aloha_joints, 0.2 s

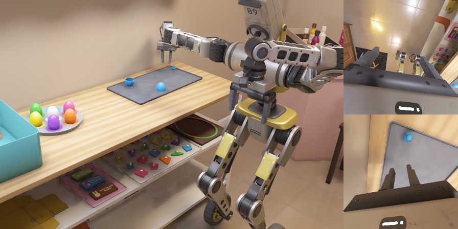R joints 90 86 98 50 85 84 12, -140 -735 79, 0 0 -100, -54 84 0, 32. L joints 131 34 -117 71 -58 99 -148, 498 235 328, 0 0 -100, 0 -100 0, 110. Torso joints 325. Base. Camera 1471 799 882, -66 -60 -46, -69 72 5
[2.285, 0.587, -2.041, 1.246, -1.012, 1.727, -2.579, 1.00, 1.577, 1.502, 1.706, 0.867, 1.477, 1.464, 0.210, 0.29, 0.325, 0.000, 0.000, 0.000]

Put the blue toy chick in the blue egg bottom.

[2.282, 0.583, -2.042, 1.240, -1.012, 1.728, -2.582, 1.00, 1.577, 1.498, 1.706, 0.871, 1.477, 1.463, 0.211, 0.29, 0.325, -0.038, 0.000, -0.001]
